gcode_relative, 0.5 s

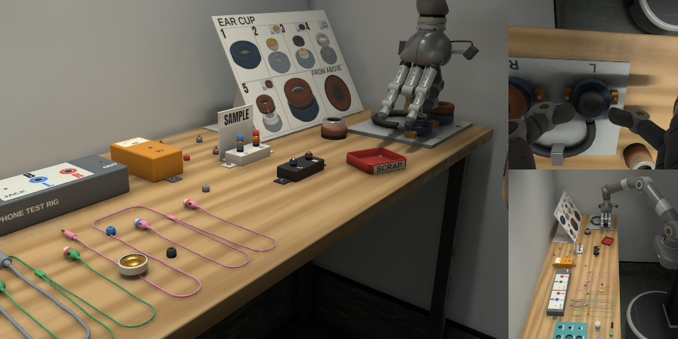R 457 -577 61, 0 5 -100, 9 99 5, 42, tips 0 -36 161, 30 118 163, 0 29 159, -30 118 163. Camera 108 540 326, 55 -76 -34, -81 -59 0

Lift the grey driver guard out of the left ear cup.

G91 G1 X-0.6 Y-0.1 Z-14.8 A0.1 B0.0 C0.2 S47.5
M100 (thumb) 0.0 -1.6 -2.2
M100 (index) 0.0 3.0 -1.5
M100 (middle) 0.0 4.4 1.5
M100 (ring) 0.0 2.7 -1.2
